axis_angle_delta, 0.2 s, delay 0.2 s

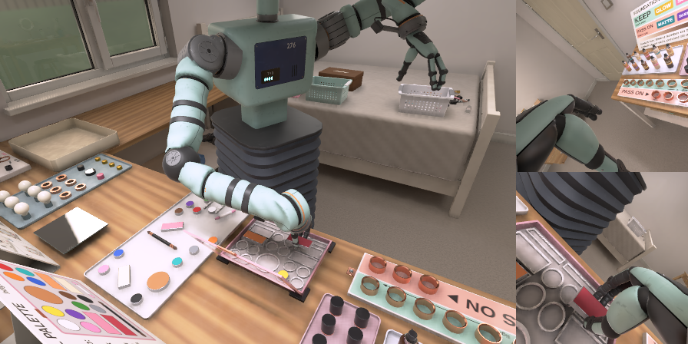R 403 -166 48, -1 0 -100, -43 90 0, 23, tips 13 20 105, 20 56 106, 5 56 105. L 419 177 410, 0 0 -100, -100 0 0, 81, tips 13 10 103, 18 -89 104, 3 -90 105. Base. Camera 863 -554 642, -73 43 -53, 53 85 -4

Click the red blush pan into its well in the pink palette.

right position: 1.5 1.9 -0.4; rotation: -0.04 -0.55 0.83 0.8; gripper: 0.9; thumb: 0.2 1.4 -0.4; index: -0.1 -0.7 -0.2; middle: 0.0 -0.6 -0.2
left position: 0.0 0.0 0.0
base: 0.0 0.0 0.0
